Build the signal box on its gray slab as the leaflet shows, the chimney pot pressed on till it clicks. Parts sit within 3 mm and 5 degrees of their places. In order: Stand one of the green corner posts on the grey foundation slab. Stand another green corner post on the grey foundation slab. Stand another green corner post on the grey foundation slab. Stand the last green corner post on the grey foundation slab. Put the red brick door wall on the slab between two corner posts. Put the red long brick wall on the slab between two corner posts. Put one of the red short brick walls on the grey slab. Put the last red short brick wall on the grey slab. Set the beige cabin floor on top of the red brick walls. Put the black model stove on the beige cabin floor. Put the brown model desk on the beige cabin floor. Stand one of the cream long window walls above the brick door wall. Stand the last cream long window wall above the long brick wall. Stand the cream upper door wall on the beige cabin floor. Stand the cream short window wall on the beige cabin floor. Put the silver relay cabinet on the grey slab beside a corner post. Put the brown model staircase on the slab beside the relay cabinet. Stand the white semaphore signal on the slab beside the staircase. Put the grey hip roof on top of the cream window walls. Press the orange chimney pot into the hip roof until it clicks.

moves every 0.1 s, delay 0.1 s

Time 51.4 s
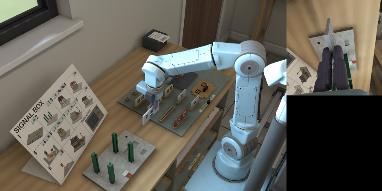C542 R513720469500600501579500439004e589646450

R473488459
R473488459499499500500e479505513
R473488458
R474489459
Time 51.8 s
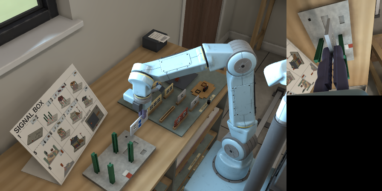C542 R501715451501600501580500440004e581647454

R473489457
R473492459
R476504463
R480515468500499500500
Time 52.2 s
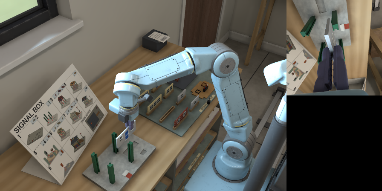C542 R488712431501600501580500440004e564653457

R488519480
R495518492
R499511499
hold
